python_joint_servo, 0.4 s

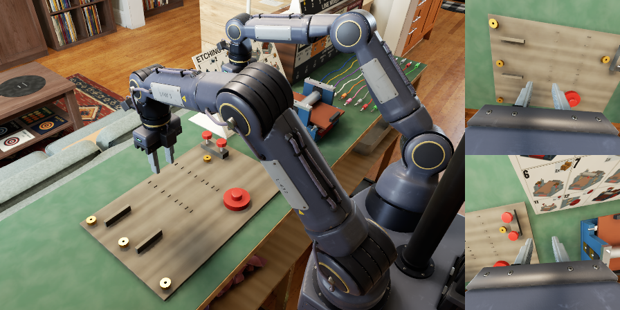R joints -16 50 -12 53 -11 81 16, 614 -155 177, 0 0 -100, -10 -100 0, 38. L joints -10 36 -9 72 -15 74 9, 556 222 178, 0 0 -100, 4 -100 0, 38. Torso joints 530. Base. Camera -12 647 773, 49 -60 -64, -77 -64 1
right.servo_j([-0.286, 0.868, -0.216, 0.926, -0.186, 1.409, 0.273])
right.gripper.move(0.038)
left.servo_j([-0.182, 0.632, -0.164, 1.258, -0.263, 1.283, 0.164])
left.gripper.move(0.038)
torso.move(0.530)
base.move(0.000, 0.000, 0.000)

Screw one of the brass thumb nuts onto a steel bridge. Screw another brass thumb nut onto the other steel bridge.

right.servo_j([-0.284, 0.868, -0.216, 0.926, -0.186, 1.409, 0.271])
left.servo_j([-0.184, 0.633, -0.164, 1.257, -0.264, 1.284, 0.166])
base.move(-0.001, 0.102, -0.002)
